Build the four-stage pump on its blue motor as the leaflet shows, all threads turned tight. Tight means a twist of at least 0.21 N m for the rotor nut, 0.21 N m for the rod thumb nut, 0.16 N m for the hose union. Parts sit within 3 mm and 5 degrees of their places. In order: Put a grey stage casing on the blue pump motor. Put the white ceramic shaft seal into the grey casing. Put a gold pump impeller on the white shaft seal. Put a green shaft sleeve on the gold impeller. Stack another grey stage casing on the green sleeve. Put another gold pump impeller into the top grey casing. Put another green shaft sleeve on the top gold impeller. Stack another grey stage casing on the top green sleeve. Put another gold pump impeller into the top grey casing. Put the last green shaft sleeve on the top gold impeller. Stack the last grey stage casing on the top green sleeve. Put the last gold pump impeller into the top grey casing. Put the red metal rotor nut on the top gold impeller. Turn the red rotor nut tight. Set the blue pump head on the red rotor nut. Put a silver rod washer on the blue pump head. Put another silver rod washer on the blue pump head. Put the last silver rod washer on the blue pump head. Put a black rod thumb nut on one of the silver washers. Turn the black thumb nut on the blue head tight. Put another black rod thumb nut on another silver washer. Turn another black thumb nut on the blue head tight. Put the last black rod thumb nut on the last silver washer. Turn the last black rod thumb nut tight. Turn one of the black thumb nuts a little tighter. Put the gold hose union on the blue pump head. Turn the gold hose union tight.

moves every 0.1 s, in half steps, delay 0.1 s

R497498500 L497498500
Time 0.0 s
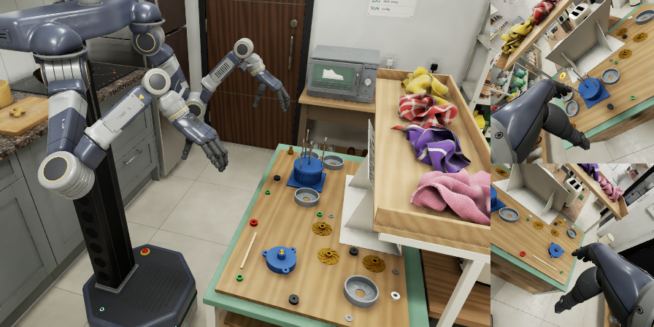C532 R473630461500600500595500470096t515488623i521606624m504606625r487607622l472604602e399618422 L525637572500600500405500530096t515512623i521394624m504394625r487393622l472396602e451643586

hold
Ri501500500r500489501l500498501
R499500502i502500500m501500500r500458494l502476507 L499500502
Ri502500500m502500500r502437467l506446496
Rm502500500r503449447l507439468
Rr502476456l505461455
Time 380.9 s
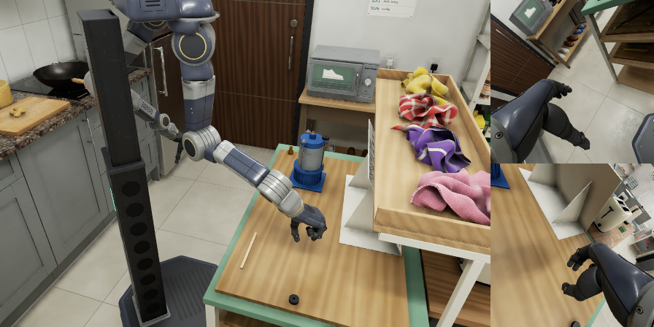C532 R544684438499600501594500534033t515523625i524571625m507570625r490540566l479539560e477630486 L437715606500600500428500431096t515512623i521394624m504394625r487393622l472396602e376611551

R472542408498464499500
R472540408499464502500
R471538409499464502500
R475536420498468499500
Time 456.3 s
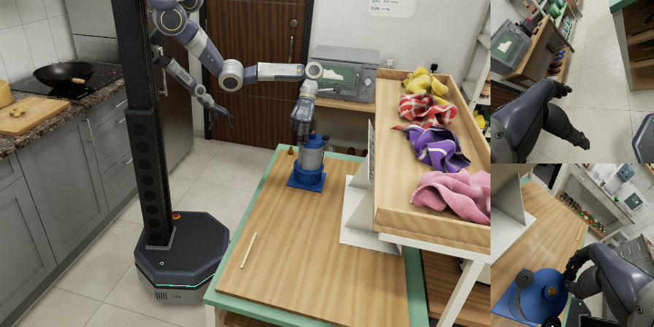C532 R557656547500600500449500414019t515530624i524564625m506564625r489543556l478542551e492605578 L471715685500600500403500474096t515512623i521394624m504394625r487393622l472396602e391611665

R497500500500548500500t502512497i499493498m500494498
R497500500500504500500t501504499i500498499m500498499
R497500500500460500500t500499500i500501500m500501500
R497500500501424498500t500498500i500502500m500502500
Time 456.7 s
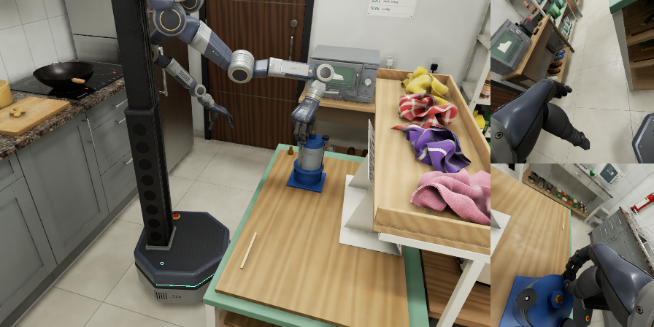C532 R557656547500600500444500417021t516529624i525564625m506565625r489543556l478542551e494603578 L471715685500600500403500474096t515512623i521394624m504394625r487393622l472396602e391610665

R500500500501400498500t499498500i500502500m500502500
R500500500500390500500
R498500499498390499500m500501500e406566483
R497498500498392499500
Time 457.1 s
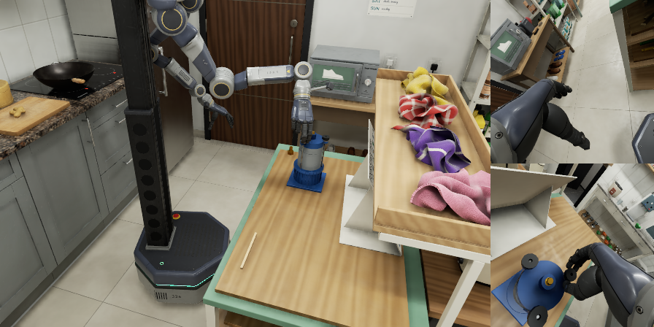C532 R557657547500600501519501402025t515527624i525567625m506567625r489543556l478542551e474620577 L471715685500600500403500474096t515512623i521394624m504394625r487393622l472396602e391610665

R497498500498392499500
R498500499500394500500
R497500497500396500500i499501500r500499502l500499501
R497498497498398499500r500498503e469514459
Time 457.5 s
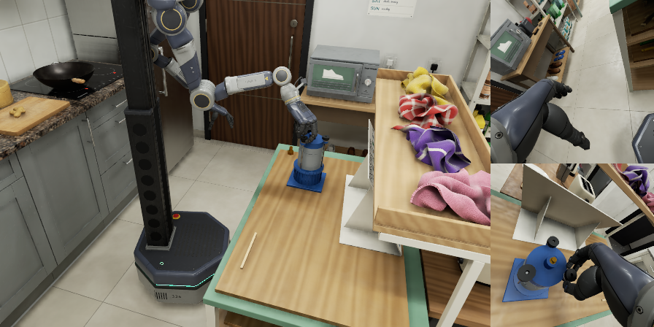C532 R557657547499600500584501446025t515527624i524567625m506568625r489542556l478542552e460627569 L471715685500600500403500474096t515512623i521394624m504394625r487393622l472396602e391610665

R498498499500398497500e486508447
R498500499501398498500t500499500r501498503l500500503e505500440
R497502497500398500500m500499500r501499507l501498506
R498500496500410500500i500497500m500496500r500500507l501498507
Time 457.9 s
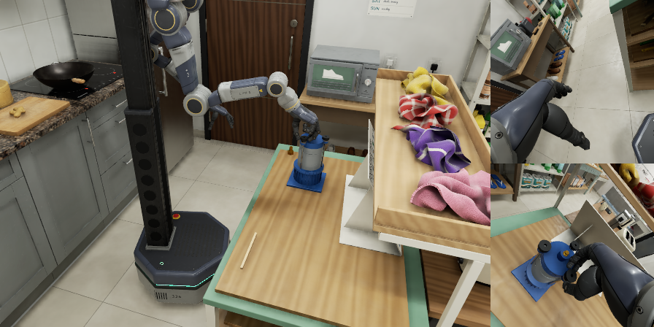C532 R557657547500600500598500519027t515526624i524567625m506567625r490540561l478541555e460627558 L471715685500600500403500474096t515512623i521394624m504394625r487393622l472396602e391610665

R498498499502430501500t500499500m500496500
R498498499502474501500i500496500m500496500
R498500499500524500500i500496500m500495500
R494500501500564500500
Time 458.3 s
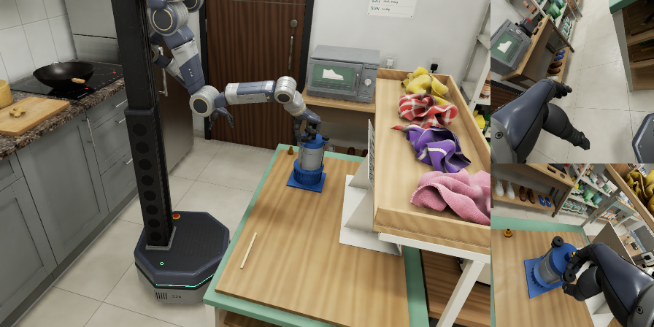C532 R557657547500600500592500539024t515525624i524563625m506563625r490540566l478539560e464626556 L471715684500600500403500474096t515512623i521394624m504394625r487393622l472396602e391610665

R494498501500590500500i500496500m500501500
R496500499500602500500t500505499i500499499m500497498l501500499e473510543
R497500497500608500500t501511498i499496499m500493497r500500497l501500497e495500560
R497500497500608500500t501517496i498494498m499490496e515492558
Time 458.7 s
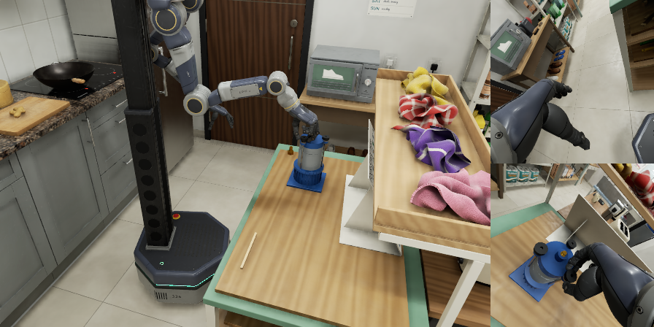C532 R557657547500600501595500468021t515527624i524562625m507564626r490540565l479539559e458628565 L471715685500600500403500474096t515512623i521394624m504394625r487393622l472396602e391610665

R498500499500604500500t501514496i498493498m499490496r500500497
R497500497499604502500t501514496i499492497m499488496r500500497l501500497
R497500497499608502500
R496500499500610500500t501512497i499493498m500490496r500500497
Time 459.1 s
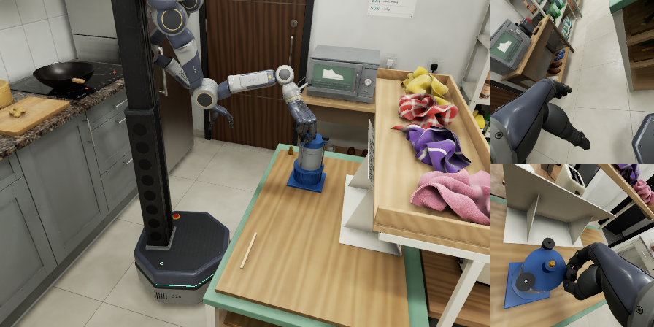C532 R557657547500600501543500410019t516529624i524561625m506563626r490540561l479539555e468623574 L471715685500600500403500474096t515512623i521394624m504394625r487393622l472396602e391610665

R494498501500608500500t501514496m500489496r500501497l500500498
R494500501502608501500l500500498
R496500502502608501500t500514496i498492498r500501497l500501498
R496498502502598501500l500501498
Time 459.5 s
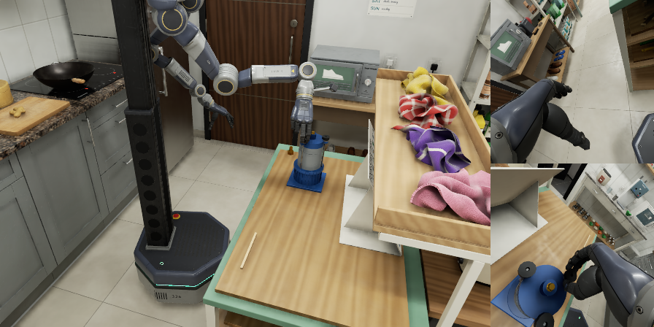C532 R557657547501600500463500407019t516529624i524562625m507564626r490541558l479540553e488609579 L471715684500600500403500474096t515512623i521394624m504394625r487393622l472396602e391610665

R496498502502576501500
Rt500507498i500496499m500495498
R495500503502486501500t500501500i501500500m500501500r500500501l500499501
R495500503503442500500t500499500i500502500m500502500
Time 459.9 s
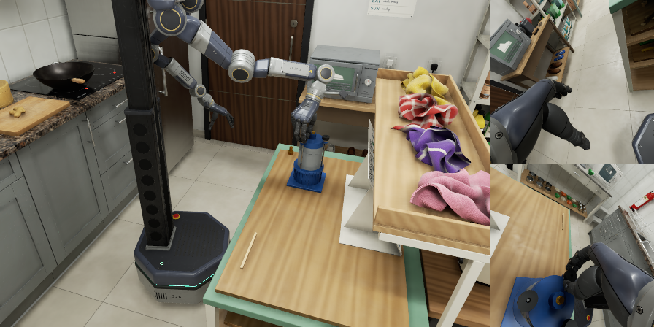C532 R557657547500600499439500421020t516528624i524562625m507564626r490541557l478540552e496601578 L471715684500600500403500474096t515512623i521394624m504394625r487393622l472396602e391610665

R497500503503410500500t500498500i500503500m500503500
R497500503500394500500t499498500
R499500502500390500500
R500500500501390498500t499501500i499499499m500501500
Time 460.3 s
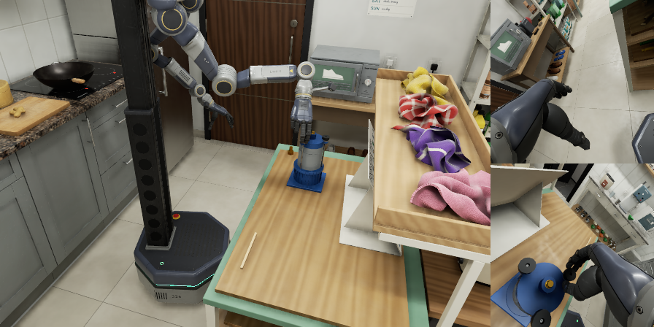C532 R557657547500600500508500400026t516526624i525566626m507567626r490541558l478539553e476618577 L471715685500600500403500474096t515512623i521394624m504394625r487393622l472396602e391610665

R501500498501392498500
R498500499498394499500t500501500
R497498500498396499500
R496498499500396500500i500502500m500502500r500500502l501500501
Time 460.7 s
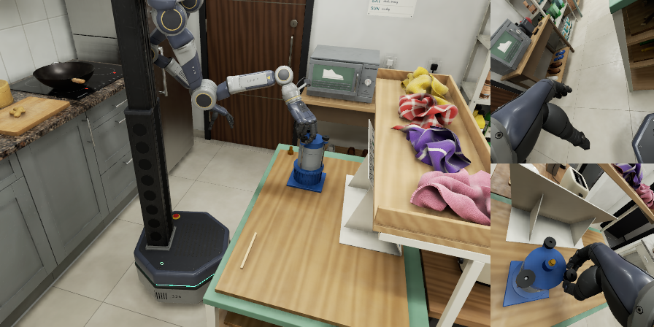C532 R557657547500600500578500437025t516527624i524566625m507568626r490541558l478539553e461627569 L471715685500600500403500474096t515512623i521394624m504394625r487393622l472396602e391611665

R497498497500394500500t500499500m500501499r500500503l501499502e479510452
R500500497501394498500t499499500r500500504l500500505e496504438
R498502496501396498500r500500503l500500503
R497500497500404500500t499504500i500497500m500495500r500500505l500500505
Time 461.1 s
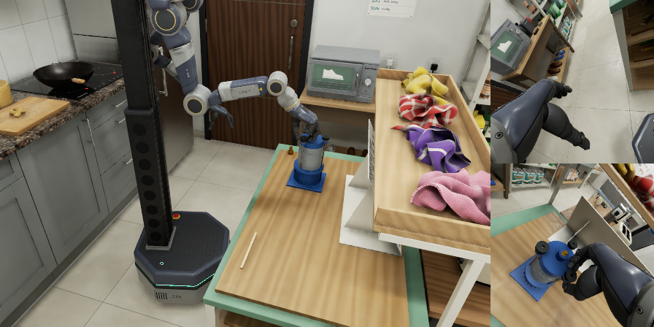C532 R557657547500600500599500512027t515526624i524568625m507569625r490541562l478539557e460628559 L471715685500600500403500474096t515512623i521394624m504394625r487393622l472396602e391611665

R498498499500420500500
R498498499501454498500t500499500i500497500m500495500
R498498499503504500500i500497500m500495500
R497500500502550501500i500496501m500499500
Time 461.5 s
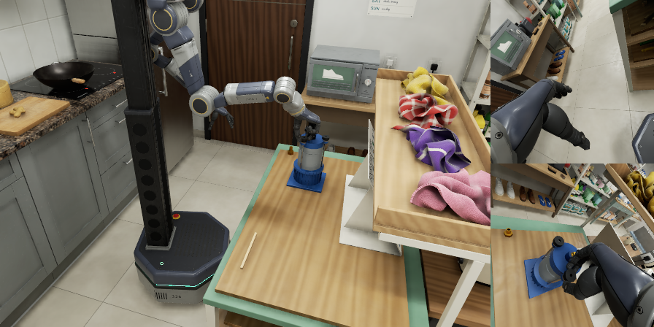C532 R557657547501600501590499543024t515525624i524564625m507564626r490541566l479539560e464626556 L471715684500600500403500474096t515512623i521394624m504394625r487393622l472396602e391611665

R497500500499582502500
R496500502500598500500t500502500i500501500m499498499e465510536
R497498500500604500500t500509498i499498498m499494498r500500499l500501498e486504553
R497500497500606500500t501515497i499495498m499490497r500500497l501500497e506496559
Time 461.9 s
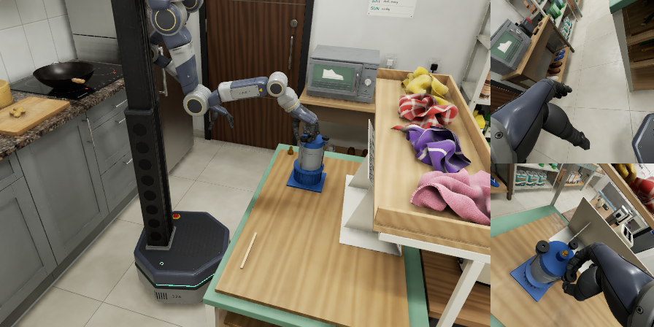C532 R557657547500600500597500476022t515527624i524563625m506565626r490541566l478539560e458628564 L471715685500600500403500474096t515512623i521394624m504394625r487393622l472396602e391610665

R498500499500606500500t501516496i499493498m500489496l501500497
R496500499502606501500i499493498m500489496r500500497l501501497
R496500499502606501500m499488495r500500497l501500497
R496500499499608502500l500500498
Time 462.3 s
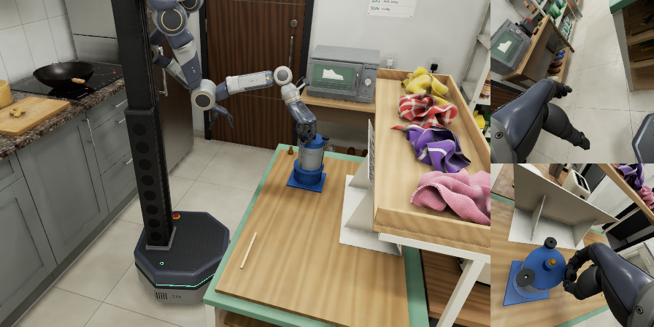C532 R557657547501600501550500414019t516529624i524562625m507564626r490541562l479540556e466624574 L471715685500600500403500474096t515512623i521394624m504394625r487393622l472396602e391611665

R497500500500610503500r500500497l500500498
R496500502502610501500
R496500502502608501500r499500497l500501498
R496500502500604503500
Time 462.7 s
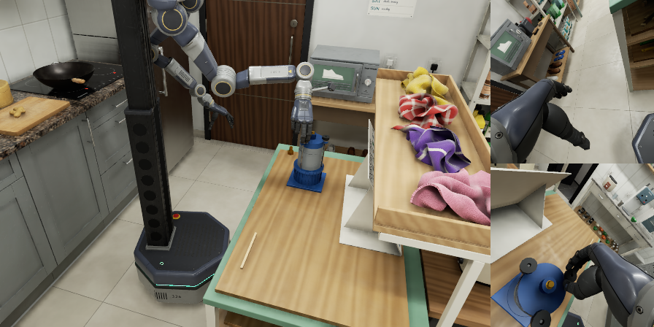C532 R557657547501600500471501404019t516529624i523562625m506564626r490541559l479540553e486611580 L471715684500600500403500474096t515512623i521394624m504394625r487393622l472396602e391610665

R496498502500586503500
R496498502502562501500t500514496r500501498l500501498
R496498502503532500500
R495498503503510500500
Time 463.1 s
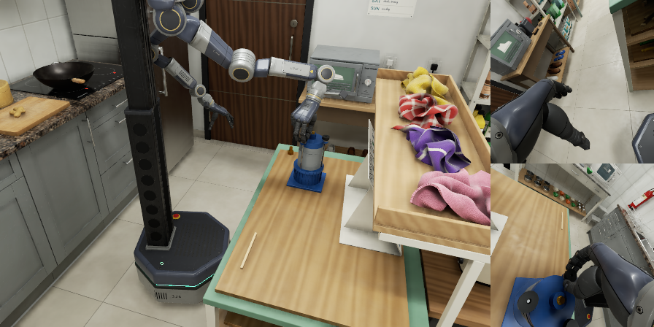C532 R557657547500600499430500428019t516529624i523562625m506564626r490541556l478541551e499598576 L471715684500600500403500474096t515512623i521394624m504394625r487393622l472396602e391610665

Rt499514496r500502499l500501500
R497498503
hold
hold
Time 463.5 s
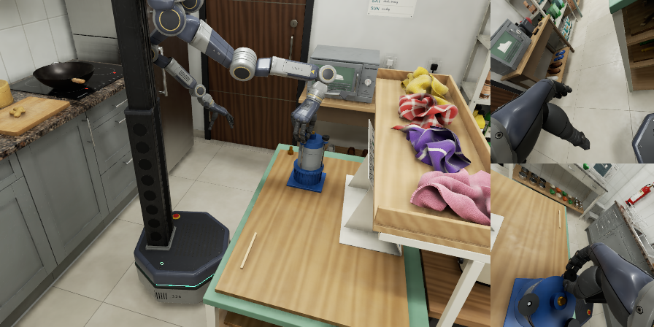C532 R557657547500600499430500429019t516529624i523562625m506563626r490543556l478542551e499598576 L471715684500600500403500474096t515512623i521394624m504394625r487393622l472396602e391610665

R497496503t499510497i499495498m500492497
R496494502502496501500t500503499i500499499m500498499
R496494502502476501500t500499500i500501500m500501500
R497496500502450501500t500498500i500502500m500502500
R497496500501422498500t499497500i500503500m500503500e431568524
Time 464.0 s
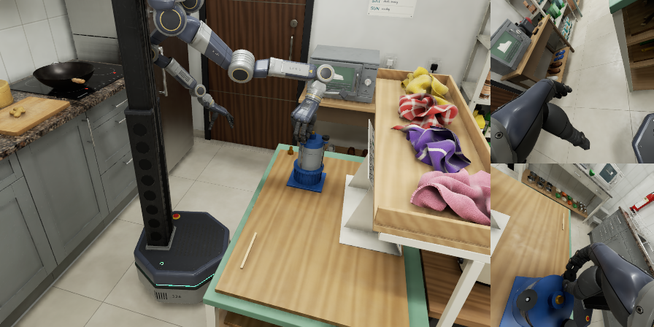C532 R557656547500600500444500417022t517527624i524564625m506565626r490543556l478542551e494603578 L471715685500600500403500474096t515512623i521394624m504394625r487393622l472396602e391610665

R497498500501402498500
R497500500500394500500
R498500499500392500500t500501500
R498500499500392500500
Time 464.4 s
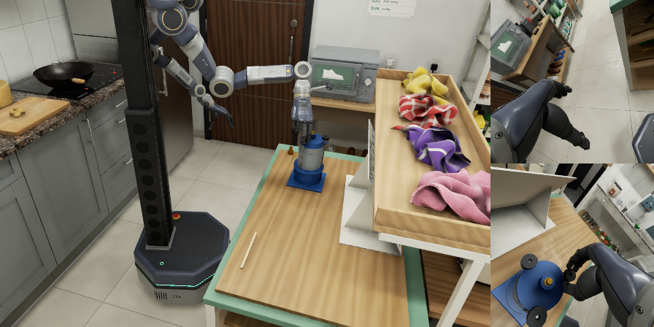C532 R557656547500600501519501402027t516525624i524566625m506567626r490543556l478542551e474619578 L471715685500600500403500474096t515512623i521394624m504394625r487393622l472396602e391610665

R498498499498392499500i500501500m500502499r500498502l500499502
R498498499498394499500t499500500r500498504l501498503
R498498499500396500500r500499504
R497498497501398498500i500501500m501500500r500499503l501498503e473514460
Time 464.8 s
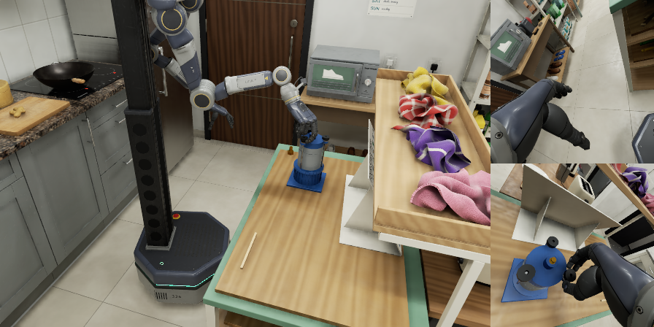C532 R557656547499600500584500446027t516526624i524567625m506569625r490541559l478540554e460627570 L471715685500600500403500474096t515512623i521394624m504394625r487393622l472396602e391610665

R500498497501398498500m500499500l501498503e488508449
R500500497501398498500r500500502e508500439
R498502496502398501500m500498500r500500505l500500504
R497500497502412501500t499504500i500497500m500495500r500500505
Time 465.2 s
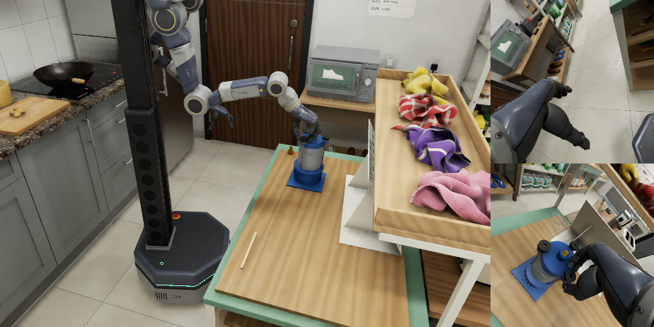C532 R557657547500600499598500520027t516526624i524568625m506568625r490540562l479538557e461627559 L471715685500600500403500474096t515512623i521394624m504394625r487393622l472396602e391611665

R498496499501430498500
R498498499501474498500t499499500i500497500m500495500
R498498499500524500500i500497500m501500500
R496498499500564503500i500496500m500501500
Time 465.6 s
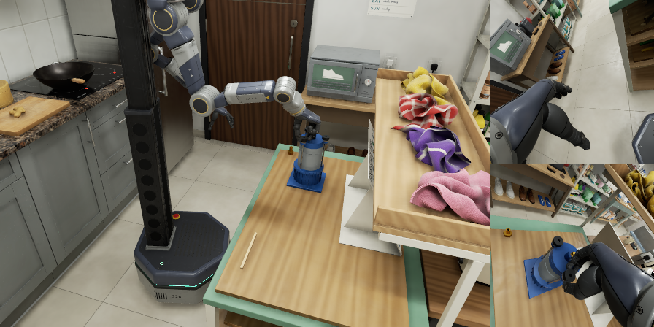C532 R557656547500600500592500539024t515526624i524565625m506564626r490540566l478539559e464626557 L471715684500600500403500474096t515512623i521394624m504394625r487393622l472396602e391611665

R497498500502590501500
R497498500500602500500t501505500i499499500m500496499e470508543
R498498499498606499500t501511498i499497499m500493498r500500498l500501498e492500561
R498500499500606500500t502517496i499494498m500490497r500500497l501500497e512492558
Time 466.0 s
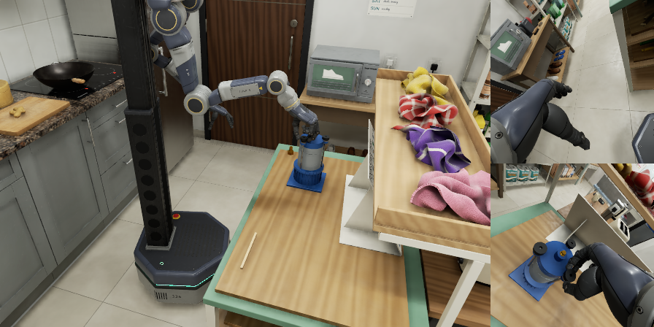C532 R557656547500600500595500468021t515528624i524563625m507565626r490540566l478539559e459628566 L471715685500600500403500474096t515512623i521394624m504394625r487393622l472396602e391610665

R497500497500606500500m499490496l501501497
R497500497499606502500t501516496i499493498m499489496r500500497l501501498
R497500497499608502500r500500497l501500498
R497500497500608500500l500500498
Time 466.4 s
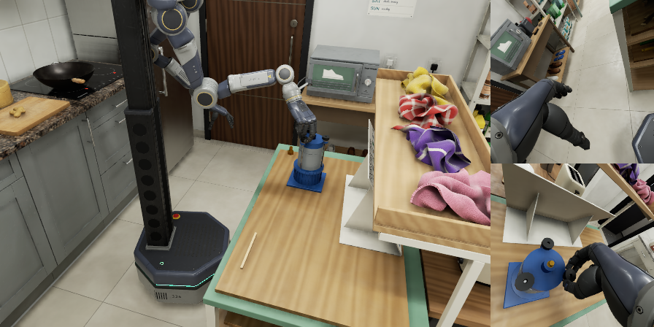C532 R557656547500600501543501410019t516529624i524562625m506564626r490540562l479540556e469623575 L471715685500600500403500474096t515512623i521394624m504394625r487393622l472396602e391610665

R497500497500608500500r500500497l500500498
R497500497500608500500
R496500499499608502500t500515495r500501497l500501498
R497500500499598502500
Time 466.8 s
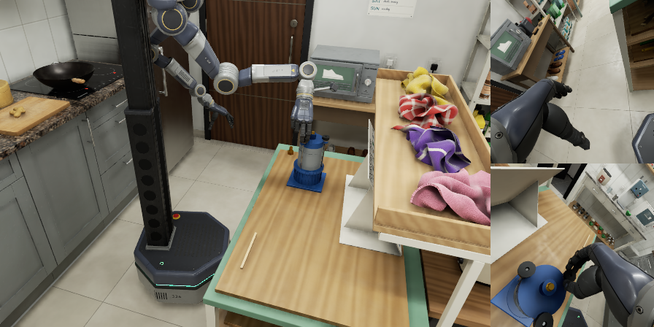C532 R557656547500600500463500407019t516529624i524562625m506564626r490540559l479540553e489608580 L471715685500600500403500474096t515512623i521394624m504394625r487393622l472396602e391610665

R497500500500576500500
Rt500508498i499497499m500494498
R496498502500484500500t501500500i501500500m500499500r500499501l500499501
R496500502500442500500t501498500i500502500m500501500
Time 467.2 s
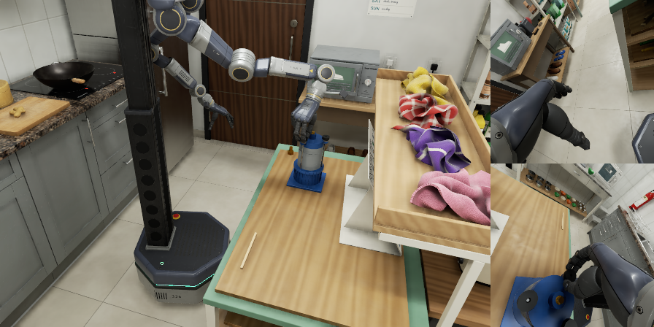C532 R557656547500600500439500420020t516528624i524563625m506564626r491541558l479541552e496601578 L471715684500600500403500474096t515512623i521394624m504394625r487393622l472396602e391610666

R497500500501412498500t500497500i500503500m500503500
R497500500501396498500t499497500i500503500m500504500
R497500500498392499500i500502500e404574492
R498500499498392499500
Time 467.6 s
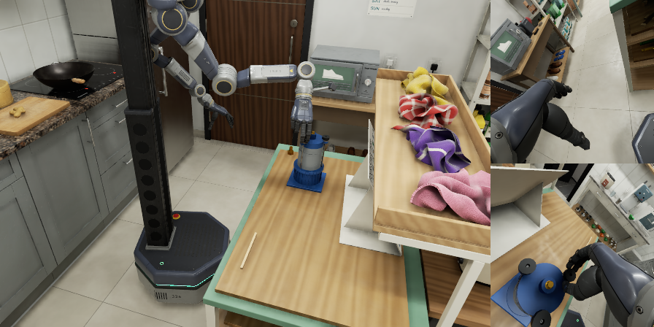C532 R557657547500600501508501400027t516525624i524567625m506568626r491540559l478540553e476618579 L471715685500600500403500474096t515512623i521394624m504394625r487393622l472396602e391610665

R500498497500392500500t499500500
R498498499500392500500i500501500r500500502l500500502
R498498499498394499500m500500499l501498503
R497498497498398499500r499501504l501498503
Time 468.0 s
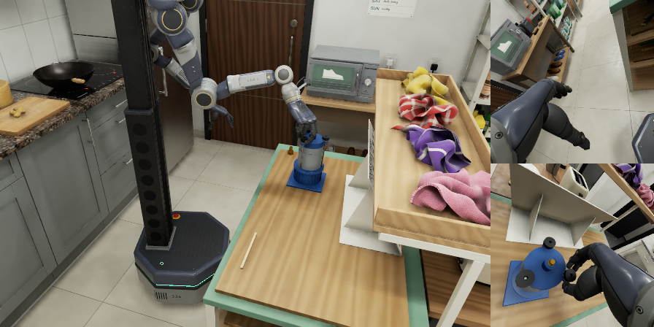C532 R557656547500600500578500438028t515525624i524567625m506568626r491540560l478539555e461627571 L471715685500600500403500474096t515512623i521394624m504394625r487393622l472396602e391611665

R497498497500398500500r500500504l501499503e481510454
R498500499500398500500r500500504e499504440
R498502499503398500500r500500502e516498439
R497500497503402500500t500504500i500495500m500495500r500500502l500501502
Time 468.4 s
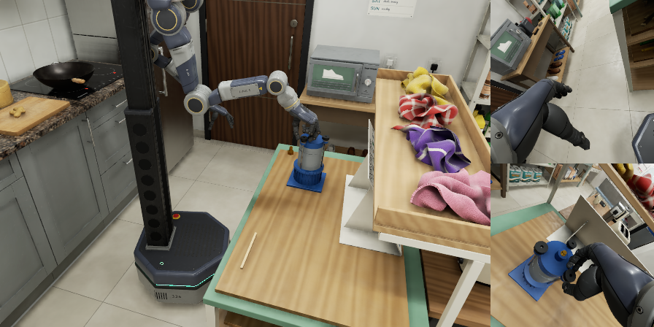C532 R557656547500600500600500510028t515525624i524568625m506568625r490540564l479538558e460628560 L471715685500600500403500474096t515512623i521394624m504394625r487393622l472396602e391611665

R498498496500420500500
R500498497500450500500t500504500m500495500
R498498499500498500500t499499500i499495500m500495500
R497500500502546501500i499500500m500495500
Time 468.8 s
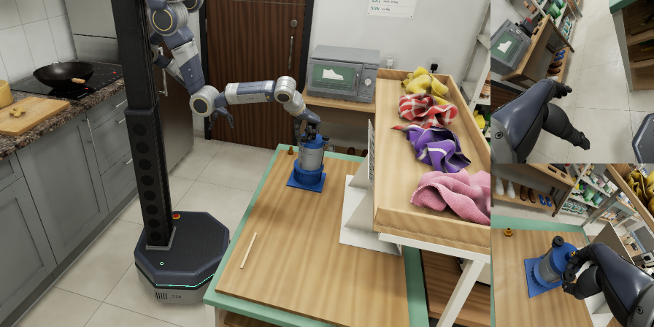C532 R557656547500600500590500544022t516526625i524563626m506563625r490540566l479539559e465626556 L471715684500600500403500474096t515512623i521394624m504394625r487393622l472396602e391611665

R496500499502580501500t499503500i499499500m500499500
R496500499500596500500t501511498i499497499m500497498r500500499l500500499e464510541
R497500497500604500500t501516496i499493498m500493497r500500497l500500497e482504557
R498500499500608500500t502517495i499491497m499490496e504496562
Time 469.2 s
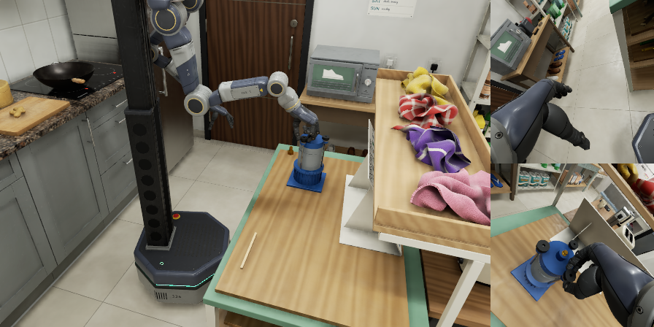C532 R557656547500600501597500478020t515528624i523563626m507564626r490540565l479539558e458628565 L471715685500600500403500474096t515512623i521394624m504394625r487393622l472396602e391610665

R498500499500606500500i499491497m499490496r500500497
R498500499499604502500t501517495i499490497m499489495r500500497l501501498
R498500499499606502500l501501498
R496498499497608500500t501515496i499492498m500490497r500500497l501501498
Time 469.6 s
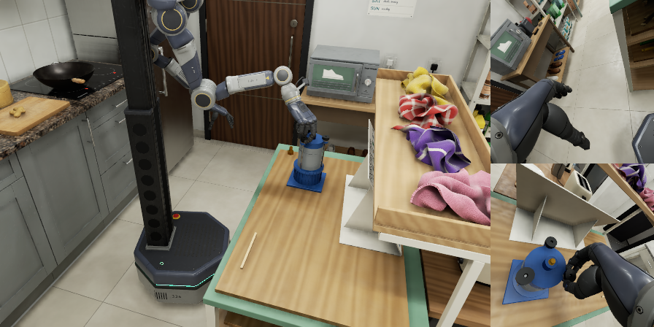C532 R557657547500600501552501415019t515529624i524561625m506563625r491540561l479540555e466624574 L471715685500600500403500474096t515512623i521394624m504394625r487393622l472396602e391611665

R496498499500610500500t502517495i498492497m500490496l500500498
R496500499500610500500r499500497l500500498
R497500500500608500500i498491497l500500498
R497498500500604500500r500501498l500501498
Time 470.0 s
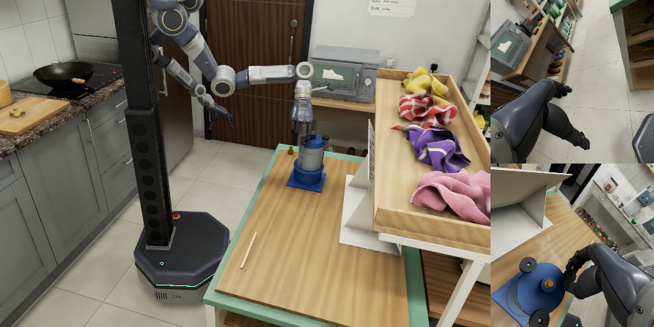C532 R557657547501600500472500404019t515529624i524562625m506563626r490540558l479540553e486611580 L471715685500600500403500474096t515512623i521394624m504394625r487393622l472396602e391611665

R497498500502586501500
R497498500502564501500
R497498500500536500500r499501499l500501499
Rt501514496i499492497m499491496
